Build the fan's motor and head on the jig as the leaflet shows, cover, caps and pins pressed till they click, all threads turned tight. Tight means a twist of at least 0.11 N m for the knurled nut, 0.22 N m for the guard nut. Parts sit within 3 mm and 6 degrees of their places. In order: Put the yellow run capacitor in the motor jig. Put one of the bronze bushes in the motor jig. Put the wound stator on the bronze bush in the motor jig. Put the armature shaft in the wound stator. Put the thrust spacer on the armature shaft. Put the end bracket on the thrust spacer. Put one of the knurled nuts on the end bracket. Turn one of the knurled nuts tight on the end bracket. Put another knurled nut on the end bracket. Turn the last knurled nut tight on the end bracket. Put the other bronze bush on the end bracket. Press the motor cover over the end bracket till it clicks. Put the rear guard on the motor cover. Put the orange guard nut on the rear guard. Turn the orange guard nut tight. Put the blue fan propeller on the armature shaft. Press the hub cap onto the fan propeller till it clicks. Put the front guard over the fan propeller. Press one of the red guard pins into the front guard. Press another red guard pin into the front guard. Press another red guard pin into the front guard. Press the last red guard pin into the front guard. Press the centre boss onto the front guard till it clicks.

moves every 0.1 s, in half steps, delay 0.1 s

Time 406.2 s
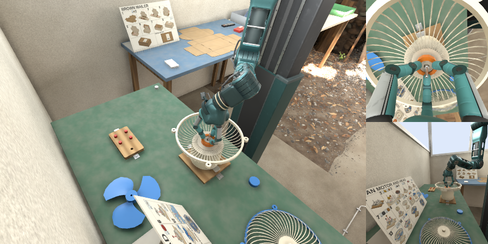C544 R534639373500600499593500464026t500478652i518511652m481511652e567592430

R500492500503448500500
R498492501500392500500t500499501m499501501
R500494503499376498500
R500504503498380501500t500501500i500500499
R500512500498388501500m500500499
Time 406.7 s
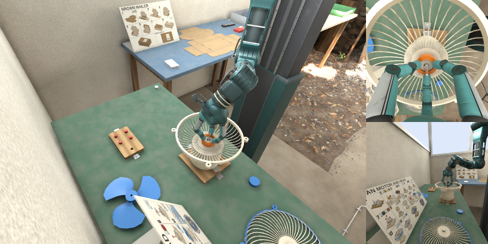C544 R534639373500600501587499550028t500477653i519511653m480511653e571592441

R499516498498444501500
R501518502500524500500
R503522503500586500500t500498500
R503522503502616499500m500500501
R501520504500626497500t500498501
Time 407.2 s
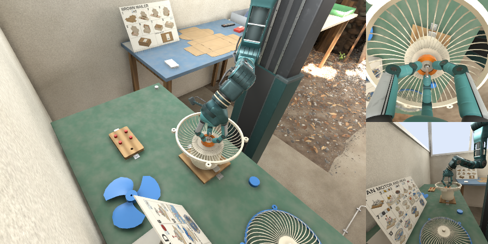C544 R534639373499600499598501521026t500479651i519511651m481511651e570592439

R501516502503630497500m499501502
R501512502503616497500t500498502i501501502
R501512502504570499500
Rt500497502i502501502
R501512504502506499500i502501502
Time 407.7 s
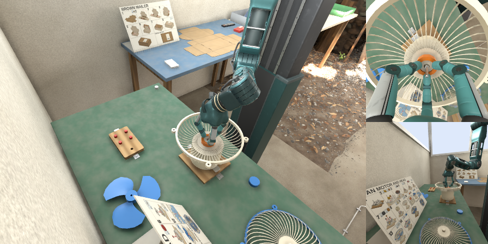C544 R534639373499600500586500449026t500479652i518511652m482511652e566592427

Rm498501502
Rm497501501
R500510503502488499500i503502502m497502501
R501500502502442499500
R500494500502400499500
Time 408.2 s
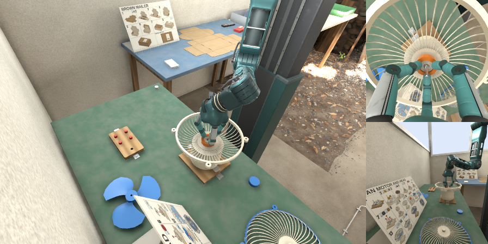C544 R534639373501600500596499473029t500477653i520511653m480512653e567592429

R498492501500378500500t500497501
R497496503498376501500t500500499m501500500
R498506501498382501500t500502499i499499499
R500514500497398503500m502499499
R500516500497468503500
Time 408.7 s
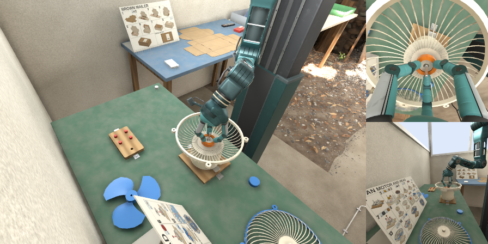C544 R534639373500600501579499561029t500477653i519511653m480511653e573591443

R500520503500546500500
R500522503502598499500
R500522503502620499500
R500518503502628499500
R498512501502630499500m500500501
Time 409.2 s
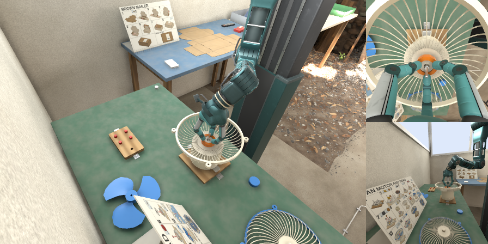C544 R534639373500600499600500492027t500478652i519511652m481511652e569592435

R498502501
R500496500503482500500
R498492501502406499500
R500492503500378500500
R500498503498378501500
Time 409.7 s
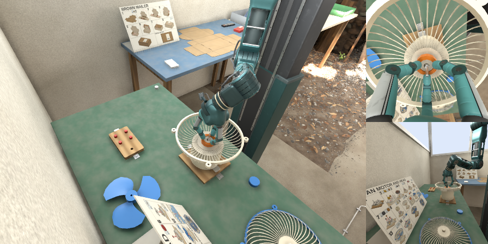C544 R534638373501600501599499512028t500478652i519511653m481511653e569592437

R498508501498384501500
R497516500498414501500
R499516498498492501500
R503522503500564500500
R501522504502606499500
